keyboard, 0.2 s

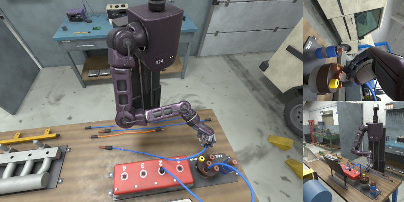R 249 614 243, 7 74 -67, 92 -31 -24, 10, tips 12 26 104, 20 48 105, 5 48 104, -8 36 47, -18 35 43. Base. Camera 803, 0 77 64, 100 1 0

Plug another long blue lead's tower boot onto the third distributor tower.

> d14 r5 s17 k3 q4 j2 x9
